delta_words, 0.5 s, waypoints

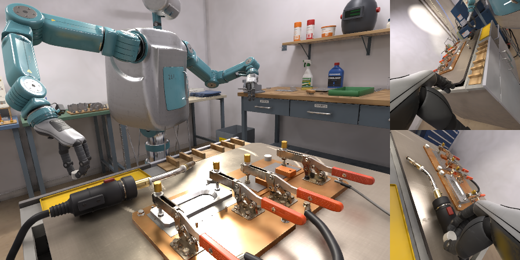R -316 230 566, -1 100 0, 92 1 -39, 16, tips 15 32 124, 24 62 126, 6 63 125. L 286 165 1280, -3 98 -17, 16 18 97, 96, tips 15 12 123, 21 -106 124, 4 -106 125. Base. Camera 1119, -1 24 97, 100 6 0

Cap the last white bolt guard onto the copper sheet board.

R right 142 down 3 near 71 cw 35 tipright 1 close 15t501512496i499494498m500495498 L right 0
